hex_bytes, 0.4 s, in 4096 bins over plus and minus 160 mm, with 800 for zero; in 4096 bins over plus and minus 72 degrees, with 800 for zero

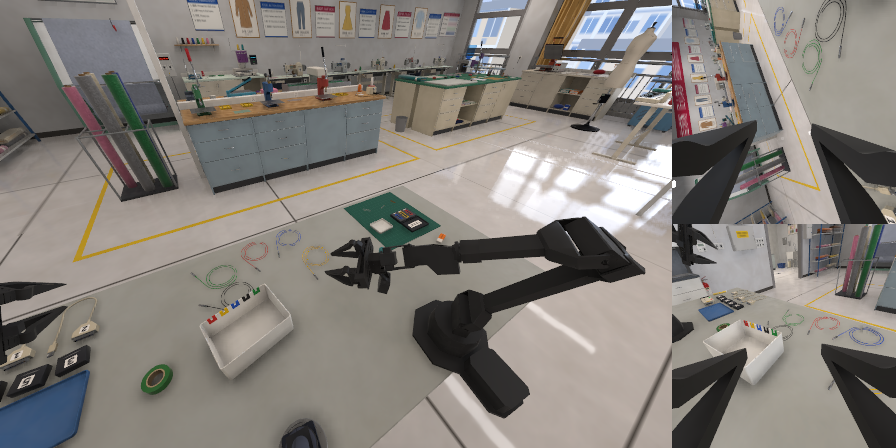R -9 468 402, -92 35 18, 20 4 98, 66. L -553 392 250, 7 50 86, -16 86 -48, 48. Camera 679, 0 63 77, 100 0 0

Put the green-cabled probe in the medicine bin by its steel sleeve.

80080080080080080000076F77DAA671387FC5B584
